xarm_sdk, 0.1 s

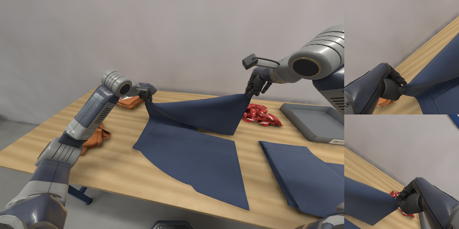R 509 -299 1080, 25 -6 -97, 94 -24 26, 0, tips 16 38 125, 22 52 126, 4 50 126, -12 47 122, -27 49 110. L 613 119 974, 26 -6 -96, -94 24 -26, 0, tips 13 -36 125, 21 -51 126, 1 -51 126, -12 -47 122, -28 -49 110. Base. Head 0 40. Camera 118 -1 1302, 76 0 -65, 0 -100 0
right.set_servo_cartesian([509.2, -298.8, 1080.0, 165.0, 0.0, 75.7])
right.set_gripper_position(0)
right.move_thumb(15.7, 38.2, 124.6)
right.move_index(21.5, 51.5, 126.0)
right.move_middle(3.6, 50.4, 125.9)
right.move_ring(-12.5, 46.9, 122.1)
right.move_little(-27.2, 49.4, 109.5)
left.set_servo_cartesian([613.1, 118.8, 973.7, -164.8, 0.2, -104.2])
left.set_gripper_position(0)
left.move_thumb(12.6, -36.3, 124.6)
left.move_index(21.4, -51.2, 125.9)
left.move_middle(1.2, -51.5, 125.5)
left.move_ring(-12.5, -47.1, 122.0)
left.move_little(-28.1, -48.9, 109.6)
base.move(0.0, 0.0, 0.0)
head.move(0.1, 40.2)

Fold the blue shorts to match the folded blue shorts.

right.set_servo_cartesian([513.0, -297.1, 1080.4, 165.1, 0.0, 76.1])
right.move_thumb(21.0, 79.6, 100.5)
right.move_index(18.1, 24.7, 111.7)
right.move_middle(5.0, 37.7, 117.9)
right.move_ring(-12.5, 47.2, 122.0)
left.set_servo_cartesian([615.3, 120.4, 972.6, -164.7, 0.3, -103.9])
left.move_thumb(21.3, -79.0, 100.4)
left.move_index(18.4, -26.5, 113.3)
left.move_middle(4.9, -39.9, 119.0)
left.move_ring(-12.5, -48.0, 121.9)
left.move_little(-27.6, -49.3, 109.6)
base.move(-2.9, 0.2, -0.1)
head.move(0.0, 40.3)
